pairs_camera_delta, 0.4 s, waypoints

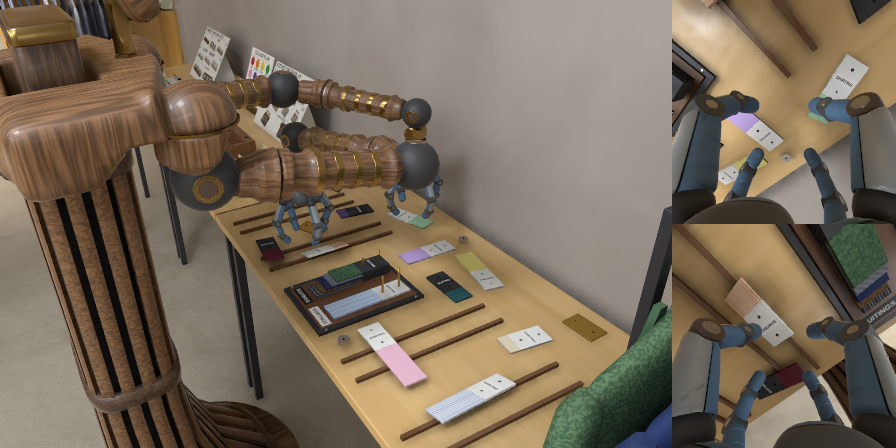R -88 24 1673, 7 90 43, -86 27 -43, 92, tips 0 -56 179, 56 0 179, 0 56 179, -56 0 179. L 231 -57 1737, 4 87 49, -46 -42 78, 100, tips 0 60 178, 60 0 179, 0 -60 179, -60 0 179. Base. Camera 928, -4 -87 -49

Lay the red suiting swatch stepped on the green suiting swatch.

R: position x=-100 y=-7 z=+62 rotation rx=-3.0 ry=-23.5 rz=-12.0 grip=+1 thumb thumb_x=+0 thumb_y=+0 thumb_z=+0 index index_x=+0 index_y=+0 index_z=+0 middle middle_x=+0 middle_y=+1 middle_z=+0 ring ring_x=+0 ring_y=+0 ring_z=+0 | L: position x=-1 y=+0 z=+1 rotation rx=-0.1 ry=+0.0 rz=-0.1 grip=+1 thumb thumb_x=+0 thumb_y=+0 thumb_z=+0 index index_x=+0 index_y=+0 index_z=+0 middle middle_x=+0 middle_y=+0 middle_z=+0 ring ring_x=-1 ring_y=+0 ring_z=+0 | base forward=+0 left=+0 turn_left=+0.0
